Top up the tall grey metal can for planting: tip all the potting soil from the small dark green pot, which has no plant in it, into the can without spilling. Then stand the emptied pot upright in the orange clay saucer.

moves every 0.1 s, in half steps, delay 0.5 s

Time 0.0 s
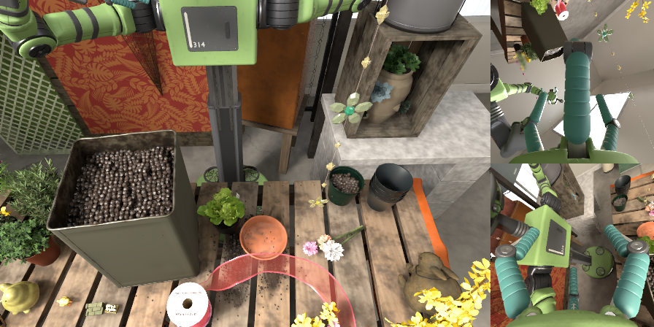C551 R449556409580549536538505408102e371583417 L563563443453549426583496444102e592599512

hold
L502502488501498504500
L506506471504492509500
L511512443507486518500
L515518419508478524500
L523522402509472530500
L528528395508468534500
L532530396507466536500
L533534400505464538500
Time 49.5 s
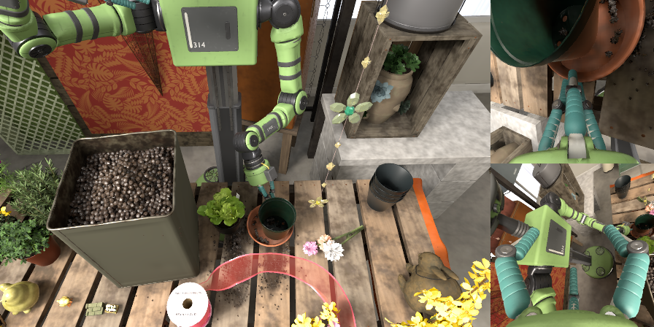C551 R449556408580549536538505408102e371583417 L520707376536582455410518459010e540667458

hold
hold
hold
hold
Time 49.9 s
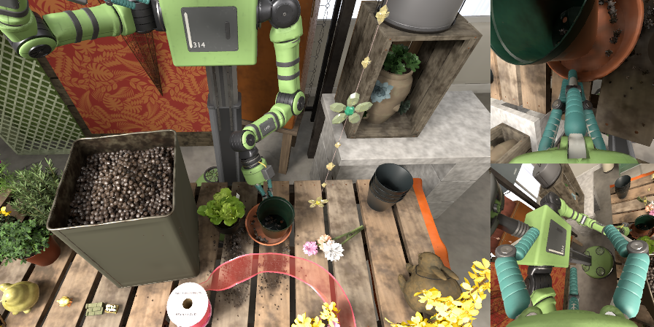C551 R449556408580549536538505408102e371583417 L518707377538582456411518457010e539667458

hold
hold
hold
hold
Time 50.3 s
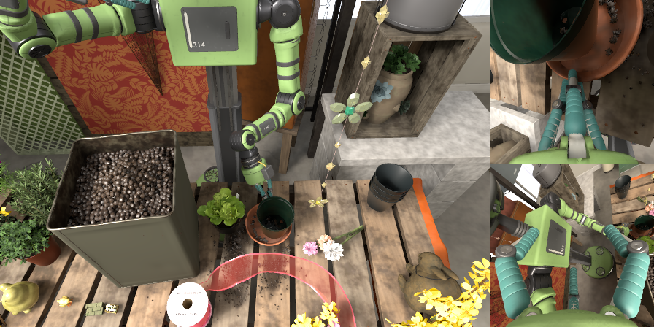C551 R449556408580548536538505408102e371583417 L518707377538581455411517457010e539667458

hold
hold
hold
hold
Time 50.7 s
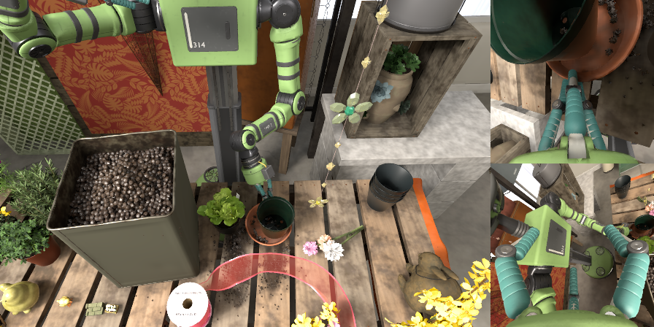C551 R449556408580549536538505408102e371583417 L518707377538581455411517457010e539667458

hold
hold
hold
hold
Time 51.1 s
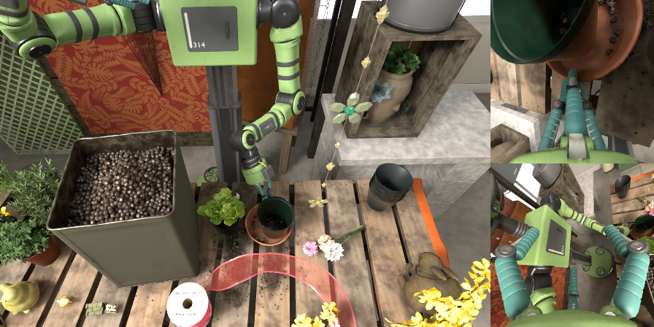C551 R449556408580549536538505408102e371583417 L518707377538581455411517457010e539667458

hold
hold
hold
hold
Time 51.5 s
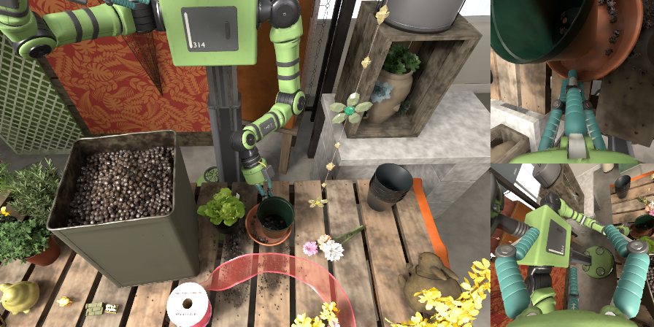C551 R449556408580548536538505408102e371583417 L518707377538581455411517457010e539667458

hold
hold
hold
hold
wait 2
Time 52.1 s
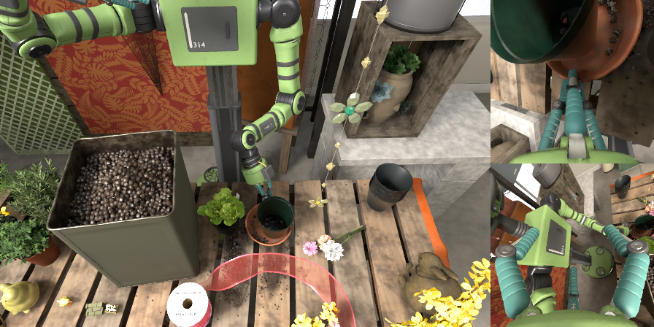C551 R449556408580549536538505408102e371583417 L518707377538581455411517457010e539667458

hold
hold
hold
hold
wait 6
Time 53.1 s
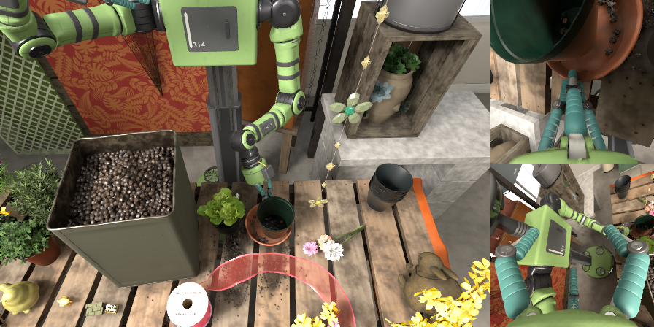C551 R449556408580549536538505408102e371583417 L518707377538581455411517457010e539667458

hold
L497500504498494500500
L493506505498488500500
L493510505
L493514503500494500500
L496512501502498500500
L500512502
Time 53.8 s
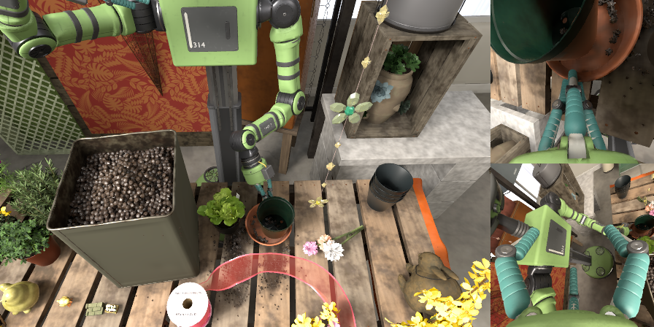C551 R449556408580548536538505408102e371583417 L518707377538581455411517457010e539667458

hold
L500508502506500499520
L501504504
L501498504
